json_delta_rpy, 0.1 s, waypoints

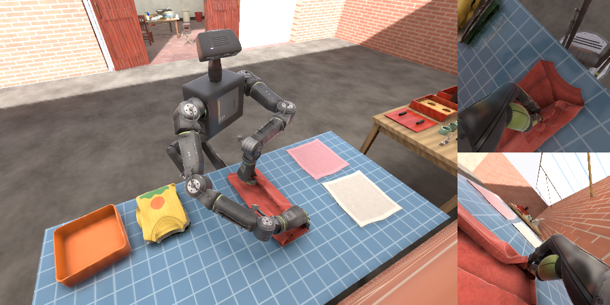R 624 -184 817, 32 47 -82, 25 80 55, 0, tips 15 41 125, 23 50 126, 3 49 125, -13 47 122, -28 49 110. L 349 -125 836, 29 53 -80, 39 69 61, 0, tips 15 -35 125, 21 -49 125, 5 -50 125, -13 -47 122, -27 -49 109. Base. Camera 672 -717 1607, -46 58 -68, 78 62 0

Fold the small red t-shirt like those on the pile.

{"right": {"position": {"x": -2.1, "y": -5.4, "z": -5.0}, "rotation": {"roll": 3.0, "pitch": -2.2, "yaw": 3.9}, "grip": 0.01, "thumb": {"thumb_x": 4.9, "thumb_y": 32.4, "thumb_z": -16.6}, "index": {"index_x": -4.5, "index_y": -18.5, "index_z": -8.8}, "middle": {"middle_x": 1.7, "middle_y": -8.8, "middle_z": -4.8}, "ring": {"ring_x": 0.0, "ring_y": 0.7, "ring_z": 0.0}, "little": {"little_x": 0.1, "little_y": 0.4, "little_z": 0.0}}, "left": {"position": {"x": -6.2, "y": -15.1, "z": -10.3}, "rotation": {"roll": 3.0, "pitch": -1.9, "yaw": -1.5}, "thumb": {"thumb_x": 3.3, "thumb_y": -32.1, "thumb_z": -15.0}, "index": {"index_x": -2.3, "index_y": 17.7, "index_z": -8.2}, "middle": {"middle_x": -0.3, "middle_y": 9.5, "middle_z": -5.0}, "ring": {"ring_x": 0.1, "ring_y": -0.2, "ring_z": -0.1}, "little": {"little_x": 0.0, "little_y": -0.7, "little_z": 0.0}}, "base": {"forward": 0.0, "left": 0.1, "turn_left": 0.0}}
